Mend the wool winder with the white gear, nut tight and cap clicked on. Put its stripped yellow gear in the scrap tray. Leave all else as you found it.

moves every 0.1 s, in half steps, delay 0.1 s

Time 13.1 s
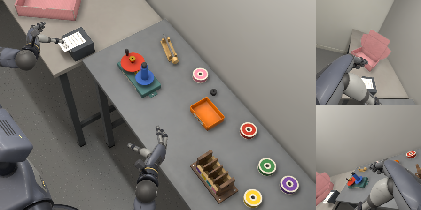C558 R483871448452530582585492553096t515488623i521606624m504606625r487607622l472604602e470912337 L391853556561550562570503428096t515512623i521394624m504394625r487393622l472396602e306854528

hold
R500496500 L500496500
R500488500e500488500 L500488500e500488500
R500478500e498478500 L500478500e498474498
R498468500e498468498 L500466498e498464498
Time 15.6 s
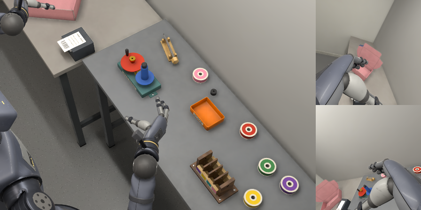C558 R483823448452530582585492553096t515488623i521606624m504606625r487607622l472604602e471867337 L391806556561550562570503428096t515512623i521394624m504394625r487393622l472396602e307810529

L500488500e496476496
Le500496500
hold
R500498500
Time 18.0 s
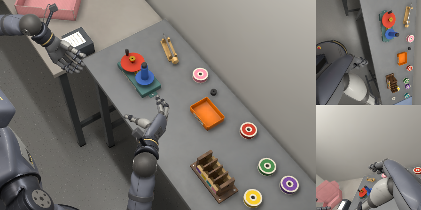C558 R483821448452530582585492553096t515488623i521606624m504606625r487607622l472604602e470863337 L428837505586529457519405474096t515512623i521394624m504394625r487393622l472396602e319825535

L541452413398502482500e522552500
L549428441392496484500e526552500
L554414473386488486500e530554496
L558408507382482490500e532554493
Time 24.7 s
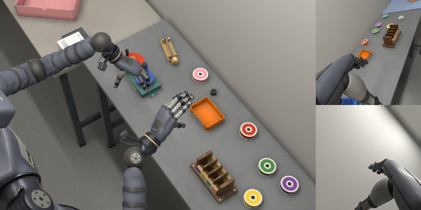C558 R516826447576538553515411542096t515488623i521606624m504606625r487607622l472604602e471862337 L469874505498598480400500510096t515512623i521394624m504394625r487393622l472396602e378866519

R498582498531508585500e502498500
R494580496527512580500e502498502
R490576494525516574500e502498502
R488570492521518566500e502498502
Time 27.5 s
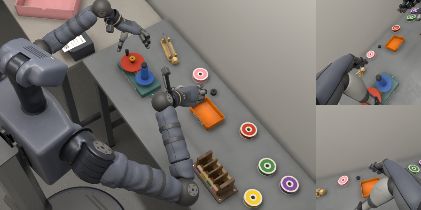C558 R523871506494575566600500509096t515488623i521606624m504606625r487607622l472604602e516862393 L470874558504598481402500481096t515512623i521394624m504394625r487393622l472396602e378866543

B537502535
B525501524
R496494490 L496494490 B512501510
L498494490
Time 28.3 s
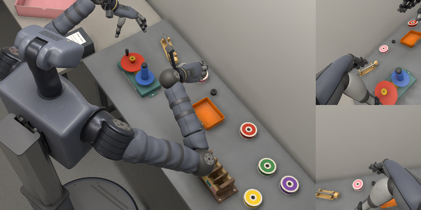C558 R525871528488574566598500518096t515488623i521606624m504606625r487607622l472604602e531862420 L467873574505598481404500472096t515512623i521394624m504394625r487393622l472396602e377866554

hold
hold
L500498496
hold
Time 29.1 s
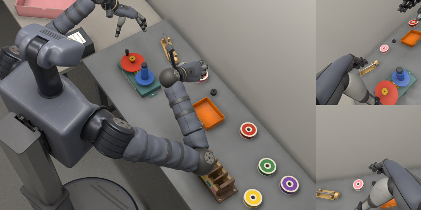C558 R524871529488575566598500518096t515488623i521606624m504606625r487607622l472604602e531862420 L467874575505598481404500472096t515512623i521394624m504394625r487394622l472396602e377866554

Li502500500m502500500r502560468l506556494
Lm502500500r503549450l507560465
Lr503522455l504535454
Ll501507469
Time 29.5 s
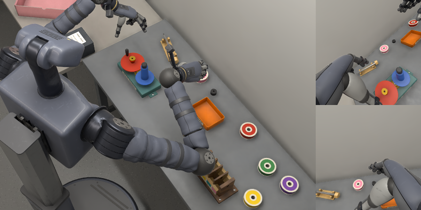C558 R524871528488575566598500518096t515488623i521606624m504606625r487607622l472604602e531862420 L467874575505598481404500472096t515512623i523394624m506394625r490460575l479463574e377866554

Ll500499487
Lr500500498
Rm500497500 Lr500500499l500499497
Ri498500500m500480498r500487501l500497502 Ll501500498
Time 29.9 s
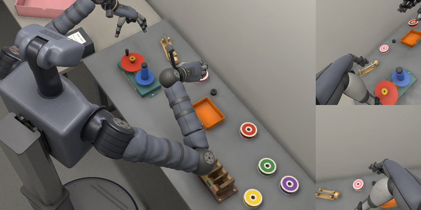C558 R524871528488575566598500518096t515488623i521606624m504606625r487607622l472604602e531862420 L467874575505598481404500472096t515512623i523394624m506394625r490460567l478462561e377866554

Ri496500500m500453483r500460494l502476507
Ri495500500m502445459r502440468l506444494
Rm503463455r503451451l507440465
Ri498500500m502487469r502478455l504465454
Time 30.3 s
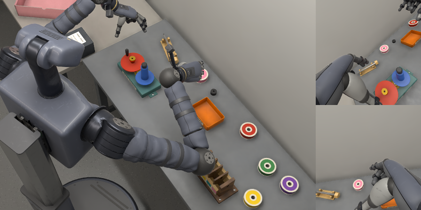C558 R524871528488575566598500518074t515488623i517605624m505549595r488550601l476558604e531862420 L467874575505598481404500472096t515512623i523394624m506394625r490460567l479461560e377866554

Rr501496477l501493469
hold
Rt500501500i500498500r500500497l501501495 Lt500498501i500503501m500502500
R492504498500496500500t500510501i500490501 L500508500502500500500t500490501i500513501m500510500
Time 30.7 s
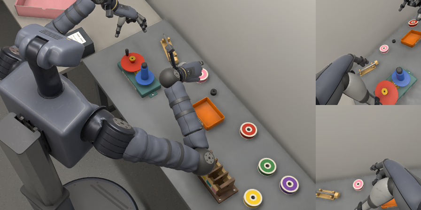C558 R524871528488575566598500518072t515488623i515605624m506544575r490540568l478539563e531862420 L467874575505598481404500472096t515512623i523395624m506394625r490460567l479461560e377866554

R482512494500490500500t500514501i500487501 L498520498504502502500t500489501i500514501m500512500
R462524487500478500500t500515501i500485501l500500499 L498544496510506502500t500487501i501511500m500512500
R442536481500466500500t500513500i500486500 L498568494516508502500t500488500i501510500m500512500
R428544477500458500500t500513500i500487500 L498580494518508504500t500488500i500511500m500512500
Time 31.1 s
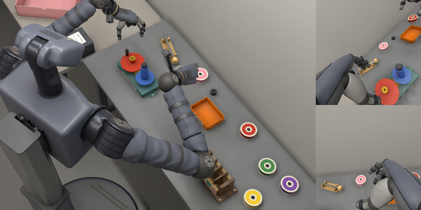C558 R518875527480575564595500530047t515504624i515588625m506544575r490540566l479539560e531863417 L467881575504599486403500475074t515498625i524410626m506408625r490460567l479461559e376868553

R420548477500454500500t500513500i500488500 L498580494520508504500t500489500i500511500m500512500
R420548477500456502500t500511500i500495500e499494460 L498566496516506504500t500489500i500511500m500512500
R424546479500458502500t500503500i500495500e500492470 L500542496510504502500t500490500i500505500m500507500
R442536483502466500500t500502500e500494480 L500522498t500498500i500505500m500505500
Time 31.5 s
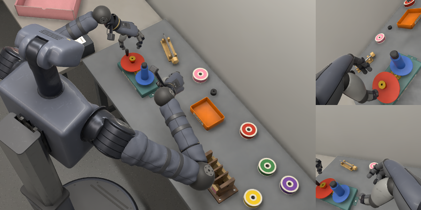C558 R500886521460575553580500559026t515518624i515576625m506544575r490540566l479539560e530862407 L466897574500600499402500480044t515484625i524425626m506424625r490460567l479461560e371873548

R464524489500478500500t500499500i500499500 L500508500502502500500t500497500m500503500
R482510494500490500500t501514497i501486497m500500498r500501499l500500498 Lt500495499i500504499m500503499r500499499l500499500
R494502500500496500500t500501500i500499500m500499500r500501500l500500499 L500498500t500499500i500501500m500501500
Rt501514497i501487497m500500498r500500499l500500499 Lt500499500
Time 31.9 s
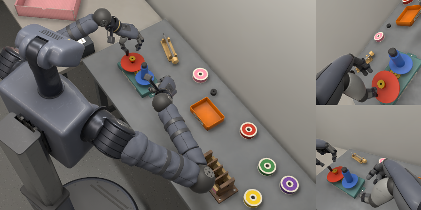C558 R493890519453574548571500570015t516525623i516567624m506544573r490540565l478539559e530862404 L466898574500600500402500481035t515478624i524429625m506428625r490460566l479461559e371874547

Rt499496501i499506501m500500501r500500501l501500501 Li500499500
hold
L500502500500504500500
L500504500500510500500
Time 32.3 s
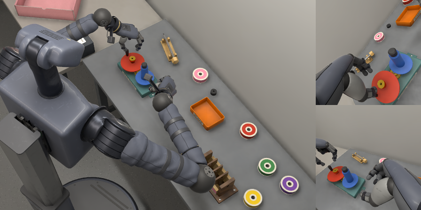C558 R493890519453574547571500571019t515523624i515571625m506544574r490540566l479539560e530862404 L466898574500600500402500482036t515479624i524428625m506427625r490459566l479461559e371874547

L500510500500524500500
L500518502500538500500
L500522502500548500500
L500526502500554500500
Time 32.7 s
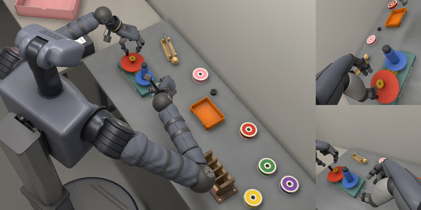C558 R493890519453574547571500571021t515522624i515572625m506544574r490540566l479539560e530862404 L466901574500600500400500504036t515479624i524428625m506427625r490459566l479461559e371873549

L500526502500556500500
L500524500500556500500
L500526500500550500500
L500530500500540500500
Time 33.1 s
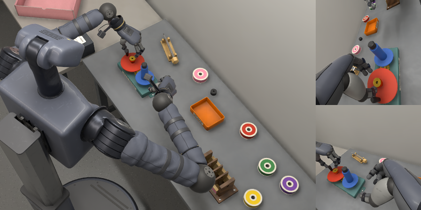C558 R493890519453575547571500571021t515522624i515572625m506544574r490540566l479539560e530862404 L466907575500600500410500544036t515479624i524428625m506427625r490459566l479461559e377870551

L500536502500524500500
L500538500
L498534500
L498526500t500498500i500501500m500502500
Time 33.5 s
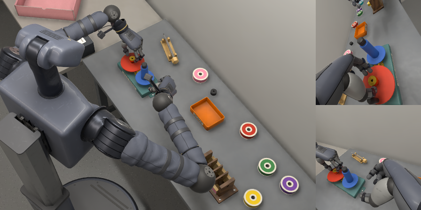C558 R493890519453574547571500571021t515522624i515572625m506544574r490540566l479539560e530862404 L466915575500600500418500557036t515479624i524428625m506427625r490459566l479461559e381869551

L500516500t500495500i500505500m500505500
Lt500495500m500505500
Lt500495500i500505500m500505500
Lt500496500i500505500m500505500
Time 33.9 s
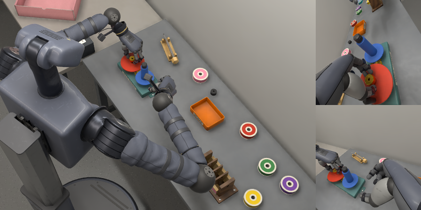C558 R493890519453574547571500571021t515522624i515572625m506544574r490540566l479539560e530862404 L466918575500600500418500557025t515473624i524433625m506433625r490459566l479461559e382870550

Lt500496500i500505500m500505500
Lt500501500i500502500m501500500
Lt501488496i499505498m500506497l500500499
Lt503471489i498513495m499514493r500500497l500500497
Lt505458480i497520492m499521490
L500498500500494500500t505459480i497520492r500500497l501500497
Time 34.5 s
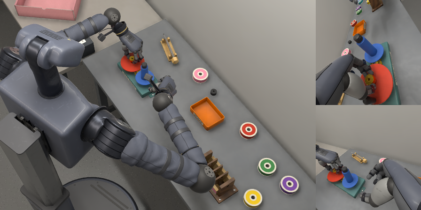C558 R493890519453574547571500571021t515522624i515572625m506544574r490540566l479539560e530862404 L466918575500600500418500557020t516471624i524436625m506435625r490459565l479460558e382870550

R500500498 L502498498500486500500i496521492m499521490r500500497
L502498498500476500500l500499498
L500498498500468498500t505460479r499500497l500500498
L502498502500462498500l500500498
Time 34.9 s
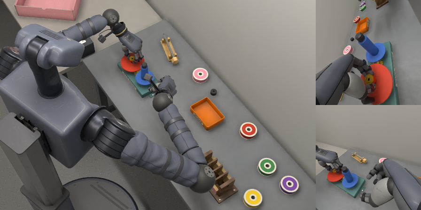C558 R493890519453575547571500571021t515522624i515572625m506544574r490540566l479539560e530862404 L466918575499600500412500548018t514470624i524438625m506436625r491460561l479460555e379872550

L502498502500462500500i497519492r500499497l500499498
L504498504500462500500
L504498506500462500500t513460479m499523489r500499498l500499498
L502498506502460500500
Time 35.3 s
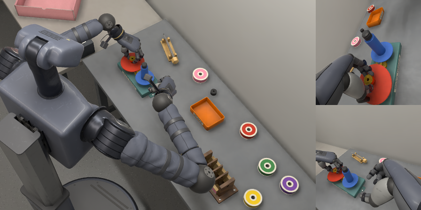C558 R493890519453574547571500571021t515522624i515572625m506544574r490540566l479539560e530862404 L466918574500600499403500522017t508469623i525440624m506435625r490459558l479459552e374875547

L504498506502460498500t516460479r499499499l500499499
L504498504502460498500i495519492m506518491
L504498502500460500500
L504498502500462500500
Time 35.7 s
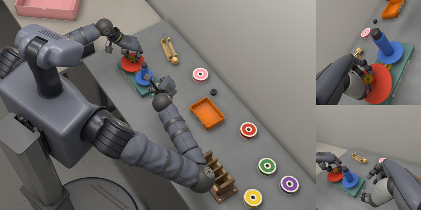C558 R492890519453575547571500571021t515522624i515572625m506544574r490540566l479539560e530862404 L466918574500600500400500494013t507468623i526439624m500439624r490458556l478458551e370878544

L502498502500462500500t518461479i494520491r500499499
L502498502502472500500
L502498502502486500500t520461479i493521490
hold
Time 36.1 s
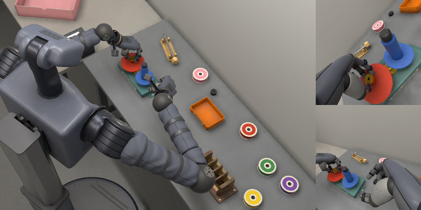C558 R493890519453575547571500571021t515522624i515572625m506544574r490540566l479539560e530862404 L466918575500600500405500470014t507467623i527439624m503438625r490457556l478458551e370881540

hold
L500500500i494526489m502515492
L502500496t506461479i495528488m502511493
hold
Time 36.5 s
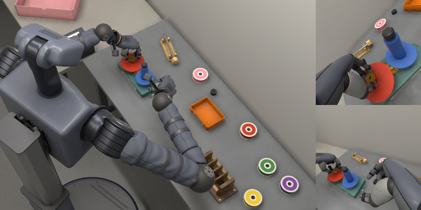C558 R492890519453575547571500571021t515522624i515572625m506544574r490540566l479539560e530862404 L466918576501600500405501468014t522468623i526434625m503444623r490457556l478458551e369881540

Lt502461480i491530487m502508496
hold
L506500492t501479492i496516495m501505498
L508498490t499500500i507504499m499500500
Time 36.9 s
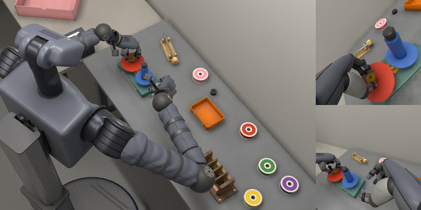C558 R492890519453575547571500571021t515522624i515572625m506544574r490540566l479539560e530862404 L465918576500600500406501467014t524468623i522433626m505445623r490457556l478458551e369881540

Lt497502500i507501499m499497500
L508498488500504500500t498502500i502498500m499496500
Lt500502500i502496500m500496500
L504498492t499506500i500493500m500491501r500501502l500501501
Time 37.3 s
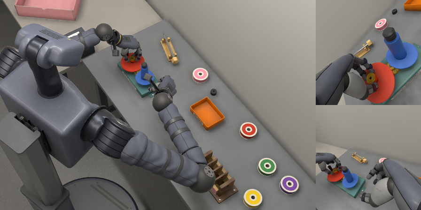C558 R493890519453575547571500571021t515522624i515572625m506544574r490540566l479539560e530862404 L466918576500600501405500468020t522472624i529433625m504442623r490457556l478458551e369881540

Lt496507500i497497500m501488501r501503503l501502505
L502500496500502502500t495505500i496499500m501488501r500502506l500501503
L500500500500518502500t496501500i496501500m502495501r500501504l501502505
L500500502500546500500t497499500l501501504
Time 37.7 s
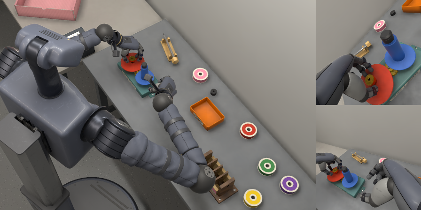C558 R493890519453574547571500571021t515522624i515572625m506544574r490540566l479539560e530862404 L467918575500600500405500469035t518479624i527428625m504429624r490460559l478460554e370881540

L498500502498572500500r500500502l501501504
L498500502498586500500r500500502l500500502
L506498498500572498500i499500500r500500502
L518498494500536498500r500500502l500500501
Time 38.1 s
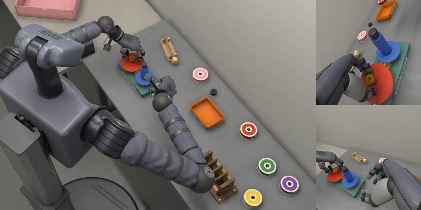C558 R493890519453575547571500571021t515522624i515572625m506544574r490540566l479539560e530862404 L466918575500600500401500517034t515478624i524428625m506428625r490460563l479461559e373874547

L518500486500512500500r500500502
L508500480500506500500r500500502
L506500476500508500500
L512500476500508500500t502493500
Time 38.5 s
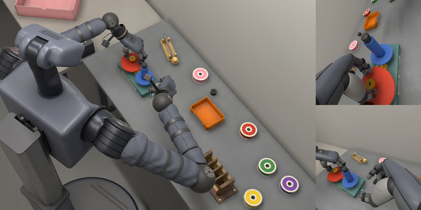C558 R492890519453575547571500571021t515522624i515572625m506544574r490540566l479539560e530862404 L469918572500600500406500535040t513483624i524428625m506428625r490460566l478461560e377873549

L522498480500508500500t502491500
L526498486500508500500t501488499
L528500498500508500500t499485499
L526500510500510500500t495486498
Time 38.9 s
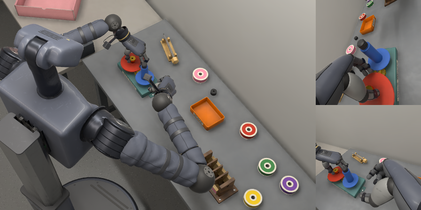C558 R492890519453575547571500571021t515522624i515572625m506544574r490540566l479539560e530862404 L472917569500600500409500541038t520482625i524428625m506428625r490460566l478461560e382872548

L518500520500510498500t492490498
L510500524500508498500t490496499
L498500524500508500500t493502500
L488500522500508500500t495505501
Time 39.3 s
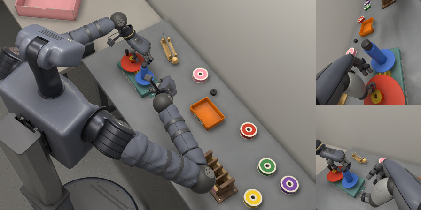C558 R493890519453574547571500571021t515522624i515572625m506544574r490540566l479539560e530862404 L476917571500600500412500547024t515468623i524428625m506428625r490460566l478461560e386870549

L482500516502508500500t498507501
L476500508502510500500t500509501
L474502500500510500500t502511502
L472502492500508502500t505511502
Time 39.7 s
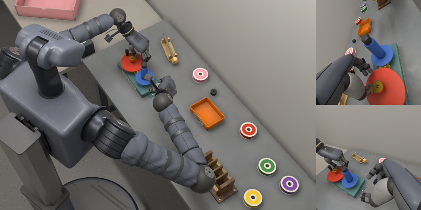C558 R493890519453574547571500571021t515522624i515572625m506544574r490540566l479539560e530862404 L473917575501600500416500554028t508471623i524428625m506428625r490460566l478461560e386869551

L472500492500506502500t507498502i500505500m500504501
L474500500t508499501
L482500504i500505500m500505500
Li500505500m500506500
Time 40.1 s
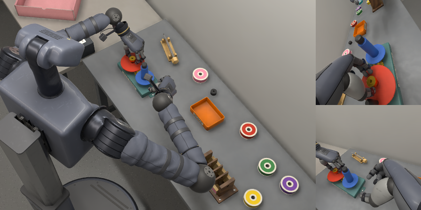C558 R492890519453575547571500571021t515522624i515572625m506544574r490540566l479539560e530862404 L467917575500600500418500557030t513477625i524432625m506431626r490460566l478461560e382869551

Li500505500m500506500
L500500502i500506500m500503500
L498500502500482500500t500495499i500501499m500501499
L498500502500454500500t501490498i499503499m500503498r500499498l500500498
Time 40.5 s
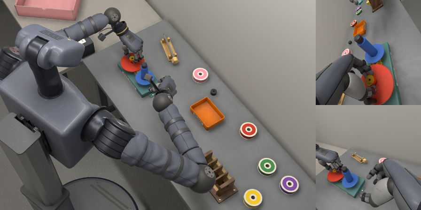C558 R493890519453574547571500571021t515522624i515572625m506544574r490540566l479539560e530862404 L467917575500600500417500555025t515476625i524437626m506436626r490460566l478461560e380870551

L498500502500428500500t501484496i499506498m500506497r500500497l501500497
L498500502500410500500t502484495i499508497m500508496r500500497
L498500500500402500500t501487497m500508497r500500497l501499497e459538461
L500500500500400500500t501487497i498510497m500509497r500500497
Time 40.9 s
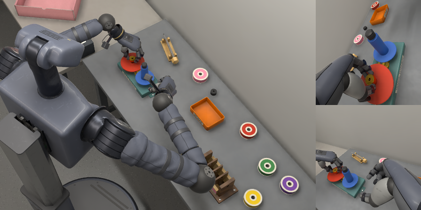C558 R493890519453574547571500571021t515522624i515572625m506544574r490540566l479539560e530862404 L466917575499600500400499501020t515471624i524436625m506436625r490460563l479461557e370877545

L500500500500398500500t501486496m500510496r500500497l500500498
L500500500500394500500t502485496m500509497r500500497l500500498
L500500500502392500500l500500498
L500500500502392500500m499509497r500499497l500499498
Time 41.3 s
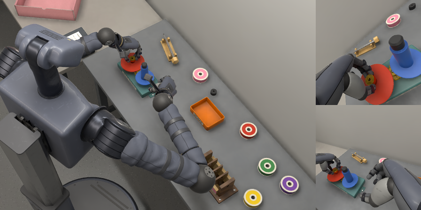C558 R493890519453575547571500571021t515522624i515572625m506544574r490540566l479539560e530862404 L467917575500600499421500438020t515472624i524437625m507436625r490460560l479460554e372884536

L500500500500398502500e575516461
L500500498500412502500e562492497
L500500500500434502500t501490498i499505499m500505498e548486507
L498500500500466502500t500498500i500501500m500501500r500500501
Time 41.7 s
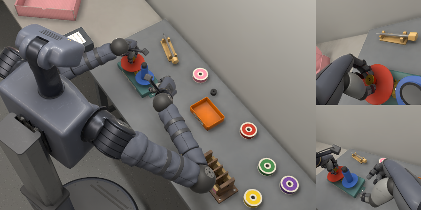C558 R493890519453574547571500571021t515522624i515572625m506544574r490540566l479539560e530862404 L467917575500600500491500400020t515472624i524437625m506437625r490459557l478459552e389887528

Lt500501500i500499500m500499500
L500500500500502500500t500502500i500497500m500497500
L500500500500514500500t500503500i500496500m500496500
L500500500500540500500t500505500i500494500m500493500r500501501l500501501
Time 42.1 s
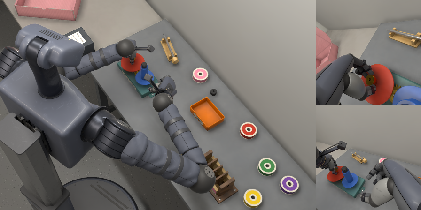C558 R493890519453574547571500571021t515522624i515572625m506544574r490540566l479539560e530862404 L467917575500600500499500400024t515474624i524435625m506435626r490459558l479459552e390887528

L500500500500568500500t500503500i500495500r500500503l500501504
L498500500500590500500r500500504l500501503
L498500500498602500500r500500503e419468555
L498498500498606500500l500500502
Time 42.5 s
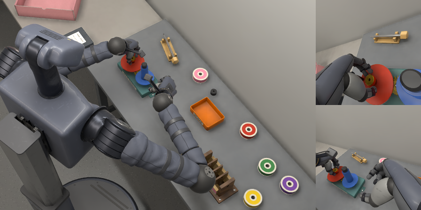C558 R493890519453574547571500571021t515522624i515572625m506544574r490540566l479539560e530862404 L467917575499600500454500411034t515478624i524429626m506428626r491459561l478460555e378885534

L500498500498606498500r500500502
L502498500498602498500
L500498500500598498500t501495500i499506500m500506500r499500503l501501503
L500498500500596498500
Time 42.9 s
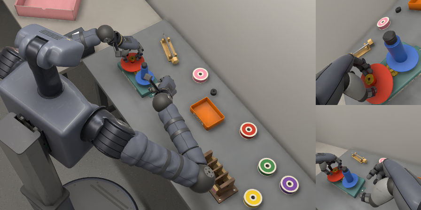C558 R493890519453575547571500571021t515522624i515572625m506544574r490540566l479539560e530862404 L467917575499600500405499470034t514478624i524429626m506428626r491460563l478460557e368875546

L500498502498596498500t500495500i500506500m500506500r500500502e535452541
L502498502498588498500t500496500i500506500m500506500
L502498502498574498500t500496500i500501500m500501500
L500498498498546500500t500499500i500503499m500501499
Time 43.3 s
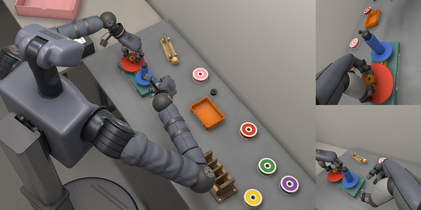C558 R493890519453575547571500571021t515522624i515572625m506544574r490540566l479539560e530862404 L467917575500600501408499539023t515473624i524434626m506435626r490460566l479461560e374866554

L498498500500514500500t500493498i499505498m500503498r500500499l500499499
L498498500500476500500t500486496i499508498m500507497r500500497l500500498
L498500500500444500500t501482495i498509498m500509497l501500497
L500498500500424500500t502483495i499509497r500500497l501500497
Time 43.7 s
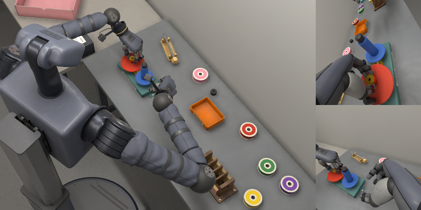C558 R493890519453574547571500571021t515522624i515572625m506544574r490540566l479539560e530862404 L467917575500600500413500550021t515472624i524436626m506436625r490460565l479461559e377865555

L500498500500414500500i499509497r500500497
L500500500500412500500r500500497l501500497
L500500500500412500500r500500497
L500500500500408500500
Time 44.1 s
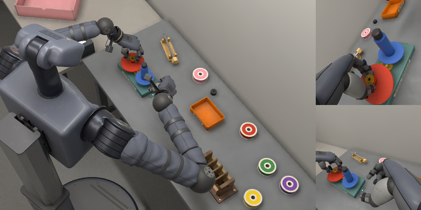C558 R493890519453574547571500571021t515522624i515572625m506544574r490540566l479539560e530862404 L467917575499600500402499482020t514471624i525437625m506436625r491460561l480461555e366871550

L500500500500402500500t503483495r499499497l500499498
L500498500500396500500
L500498500502392500500
L500496500502396502500r500499499l500499499
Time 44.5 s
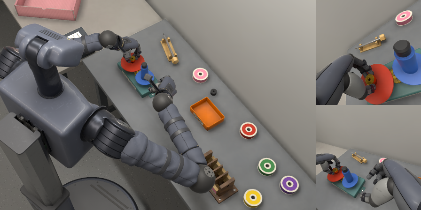C558 R493890519453575547571500571021t515522624i515572625m506544574r490540566l479539560e530862404 L467917575501600499440500420020t515471624i525437625m506436625r490459558l479460552e374881540

L500492500500408502500
L500492500500426502500
L500492500500460502500r500499499l500499499
L500492500502488500500
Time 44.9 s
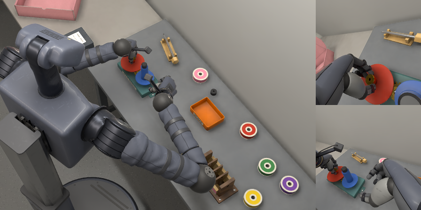C558 R493890519453574547571500571021t515522624i515572625m506544574r490540566l479539560e530862404 L467917575500600500494500400020t515471624i525437625m506436625r490458557l479459552e387884533

hold
L500492500500500500500
Lt502488497i498506499m500506498
L500496500t501496499i499502499m500502499
